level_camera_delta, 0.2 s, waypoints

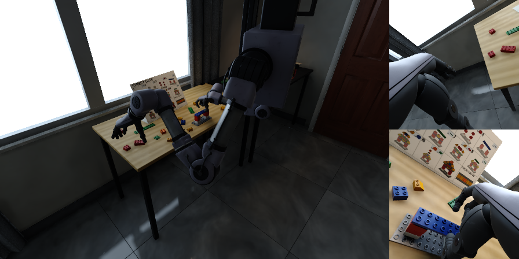R 44 697 1314, -7 99 8, -62 -11 78, 26, tips 15 18 109, 23 75 110, 5 44 74, -11 40 66, -27 37 59. L -267 501 710, 0 100 0, 90 0 -44, 96, tips 15 12 123, 26 -105 124, 5 -106 125, -16 -106 122, -40 -102 103. Base. Camera 789, -1 55 83, 100 1 0

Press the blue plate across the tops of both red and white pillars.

R501494501508500505501t500500500i500500500m500500500r500500500l499500500 L500500500 B500500500
